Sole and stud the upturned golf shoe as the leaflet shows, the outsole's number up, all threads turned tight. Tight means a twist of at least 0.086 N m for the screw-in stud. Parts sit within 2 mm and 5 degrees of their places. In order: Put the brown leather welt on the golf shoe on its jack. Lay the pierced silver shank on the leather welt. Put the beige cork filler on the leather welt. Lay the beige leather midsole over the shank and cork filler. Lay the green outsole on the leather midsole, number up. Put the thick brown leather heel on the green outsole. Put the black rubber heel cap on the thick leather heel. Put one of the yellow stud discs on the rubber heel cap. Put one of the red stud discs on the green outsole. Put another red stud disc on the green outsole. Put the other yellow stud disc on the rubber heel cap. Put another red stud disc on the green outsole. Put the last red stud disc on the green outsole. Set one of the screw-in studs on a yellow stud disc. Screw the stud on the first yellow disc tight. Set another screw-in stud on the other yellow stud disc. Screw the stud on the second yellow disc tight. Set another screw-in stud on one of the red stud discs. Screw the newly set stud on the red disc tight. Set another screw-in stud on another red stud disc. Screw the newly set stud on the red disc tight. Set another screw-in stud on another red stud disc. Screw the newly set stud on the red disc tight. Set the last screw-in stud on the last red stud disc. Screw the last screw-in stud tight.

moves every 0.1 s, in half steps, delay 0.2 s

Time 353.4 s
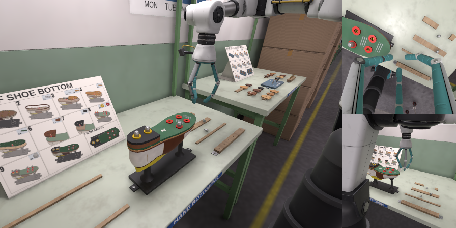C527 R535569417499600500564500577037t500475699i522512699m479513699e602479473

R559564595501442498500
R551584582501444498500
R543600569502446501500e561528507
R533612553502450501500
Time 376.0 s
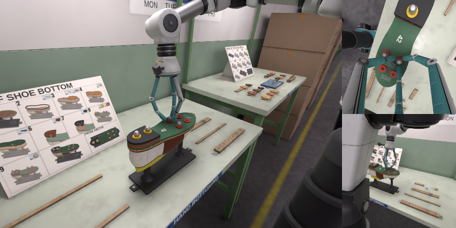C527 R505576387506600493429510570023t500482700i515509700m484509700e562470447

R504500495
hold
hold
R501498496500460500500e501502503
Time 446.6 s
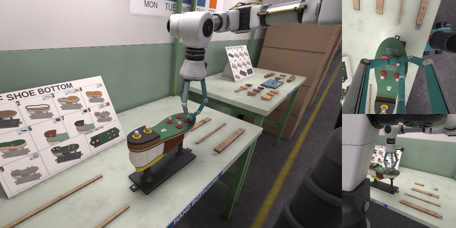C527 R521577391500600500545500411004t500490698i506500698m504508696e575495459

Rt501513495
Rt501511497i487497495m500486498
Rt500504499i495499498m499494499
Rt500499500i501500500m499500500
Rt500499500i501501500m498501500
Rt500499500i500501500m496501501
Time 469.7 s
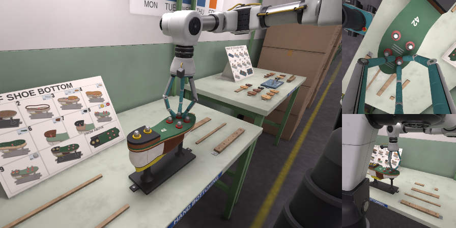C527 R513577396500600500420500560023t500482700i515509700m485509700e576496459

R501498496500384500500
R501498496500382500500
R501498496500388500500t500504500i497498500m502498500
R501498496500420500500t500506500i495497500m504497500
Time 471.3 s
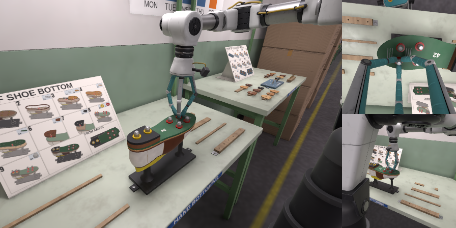C527 R513577396500600500407500462011t500489700i510506700m488507699e575494459

R501498498502634501500
R501498498502636501500i490497496m507494497
R501498498500638500500
R501498498500638500500
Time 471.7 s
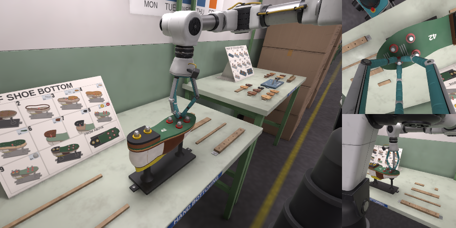C527 R513577396500600500402500521011t500489699i511505700m489507699e575495459

R501498498500638500500
R501498498500638500500
R501498498500638500500i489498497m507493497
R503498499502638501500
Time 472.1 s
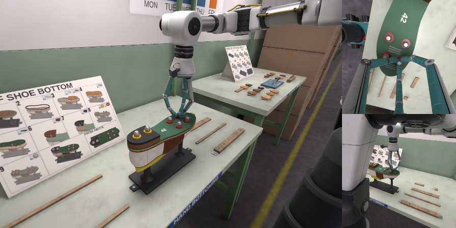C527 R513577396500600500448500585011t500489699i511505699m489507699e576497458

R503498499502638501500
R503498497502638501500e504508501
R503498497500638500500
R503498497500638500500
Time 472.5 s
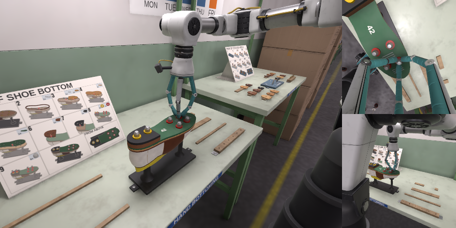C527 R513577396500600500526500597011t500488700i511506700m489506699e576500458

R503498497500638500500
R503498497500638500500
R503498497500638500500
R503498497500636500500
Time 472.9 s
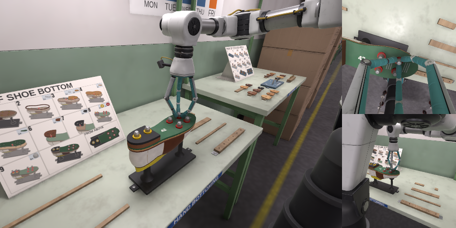C527 R513577397500600500592500538011t500488700i511506700m489506699e577502458

R502498494500636500500
R502498494500638500500
R502498494500638500500
R502498494500638500500
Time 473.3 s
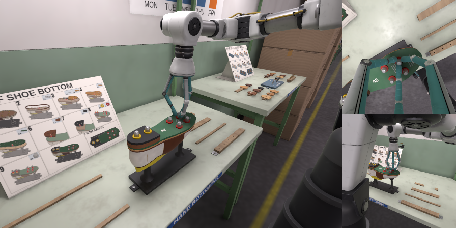C527 R513577397500600500592500460011t500488700i510506700m488506699e577505458

R501498496500638500500
R501498496501638498500e503514497
R501498496501638498500m508496497
R501498496500638500500
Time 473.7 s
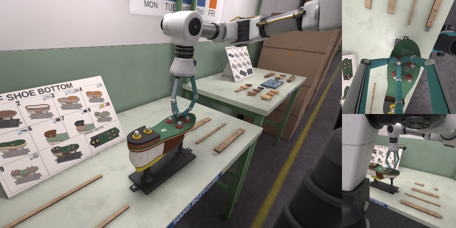C527 R513577397500600500533500406011t500488700i510506699m488505699e578509457

R499498496500630500500t500505498i493497497m507497497
R499498496500592500500t500502499i498499499m502498499
R499498496500550500500t500499500i501500500m499500500
Rt500499500i501501500
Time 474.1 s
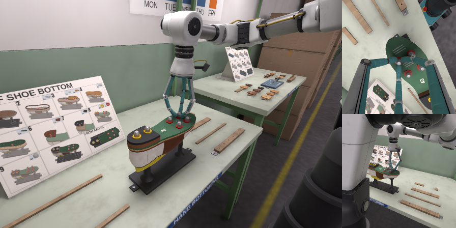C527 R513577396500600500457500410012t500488699i510506699m488506699e578512456

Rt500498500i501502500m498501500
Rt500498500i502502500m497501500
Rt500497500
Ri502501500m499500500
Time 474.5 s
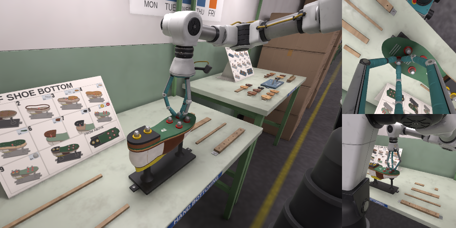C527 R513577396500600500445500416015t500486700i512507700m487506699e578512456

R501498498502492501500m501500500
R501498498502454501500m501501500
R501496498500412500500
R501496496500380500500
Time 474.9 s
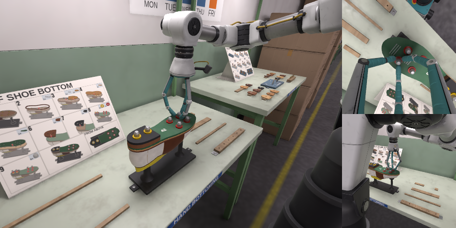C527 R513577396500600500446500416020t500483700i514508700m485507699e578512456

R501496498500366500500
R503498497500362500500
R501498498500362500500
R501498498500362500500
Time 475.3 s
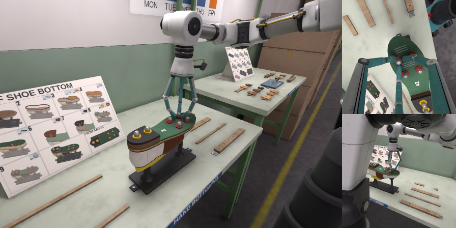C527 R513577396500600500513500401020t500483700i514509700m486508699e578509457

R501498498500362500500
R501498496500362500500
R501498496500364500500
R501498498500364500500
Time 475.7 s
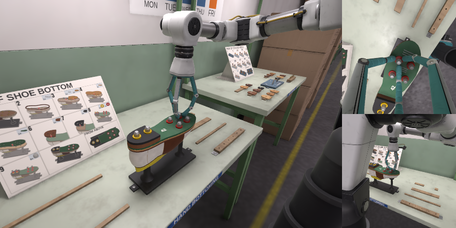C527 R513577396500600500574500433020t500483700i514509700m486508699e577506457

R501498498500362500500
R501498498500362500500e500478506
R501498496500362500500
R501498496499362502500
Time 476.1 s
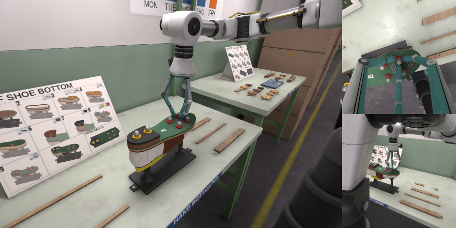C527 R513577396500600500600500508020t500483700i514509700m486508699e577504458

R501498496500362500500
R503498499500362500500
R501498498500362500500
R501498498500362500500
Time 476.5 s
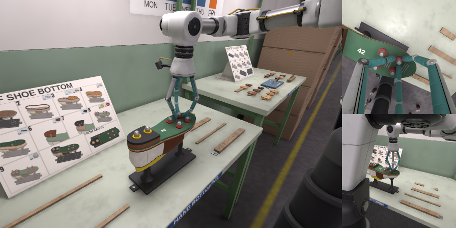C527 R513577396500600500563500578020t500483700i514509700m486508699e576500458

R501498496500362500500
R501498496500364500500
R501498496500364500500
R501496498500362500500
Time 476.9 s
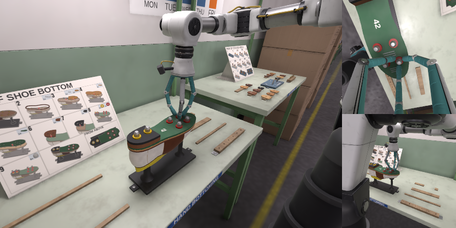C527 R513577396500600500477500597020t500483700i514509700m486508699e576498458

R501496498500362500500
R501498498500362500500
R501498496500362500500
R501498496500362500500
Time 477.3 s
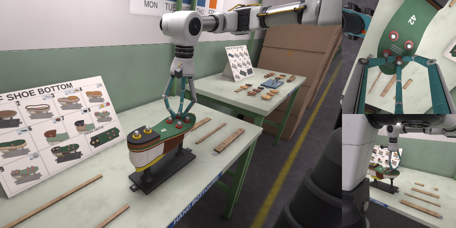C527 R513577396500600500414500550020t500483700i514509700m486508699e576496459

R501498496500370500500t500503500i498498500m502499500e499484502
R501498498500408500500t500505500i496497500m504498500
Rt500505500i496497500
Rt500505500i495497500m504498500
